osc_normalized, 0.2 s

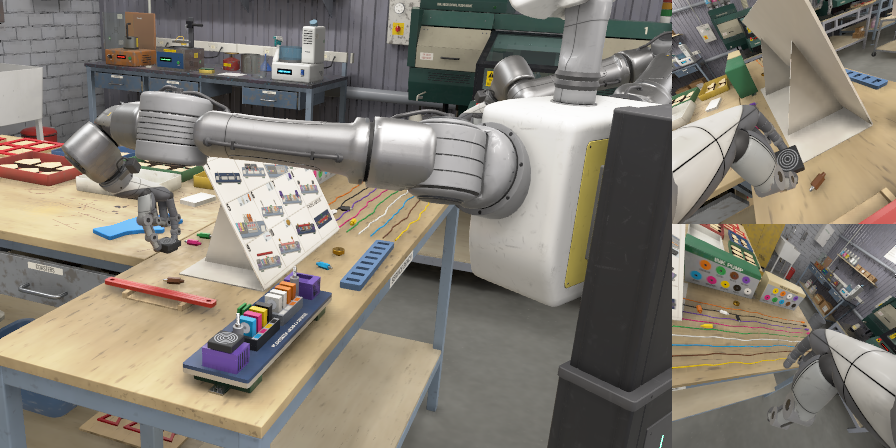R 543 -372 197, 0 0 -100, 98 -21 0, 43, tips 12 10 134, 17 92 135, 7 47 80, -11 44 71. L 674 372 77, -28 -13 -95, -43 91 0, 21, tips 14 -24 134, 16 -74 135, 7 -49 68, -11 -47 60. Base. Camera -518 950 551, 72 -62 -31, -64 -77 5

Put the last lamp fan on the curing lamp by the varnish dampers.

[0.000, 0.000, 0.000, 0.000, 0.000, 0.000, 0.16, 0.000, 0.000, 0.000, 0.000, 0.000, 0.000, 0.000, 0.000, 0.000, 0.000, 0.000, 0.000, -0.257, 0.162, 0.131, -0.002, 0.006, -0.324, 0.89, 0.000, 0.000, 0.000, 0.000, 0.000, 0.000, 0.000, 0.000, 0.000, 0.000, 0.000, 0.000, 0.000, 0.000, 0.000]
